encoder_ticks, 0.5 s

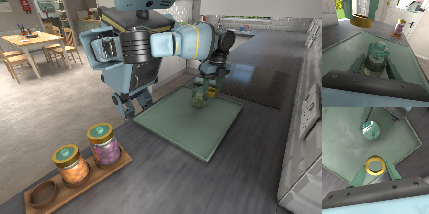R joints 123 17 -97 80 -77 88 -87, 533 -59 1053, -1 1 -100, 52 86 1, 54. L joints 70 42 -72 111 -82 20 -41, 460 -7 967, 22 -94 -26, -97 -23 0, 59. Torso joints 457. Base. Camera 742 -659 1381, -53 63 -57, 78 63 -2
3444,2241,942,2962,1172,3050,1064,54,2849,2527,1232,3310,1119,2279,1586,59,457,0,0,2048

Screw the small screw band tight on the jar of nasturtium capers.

3456,2204,955,3060,1182,3037,1016,44,2852,2527,1230,3312,1116,2279,1592,49,457,0,0,2048
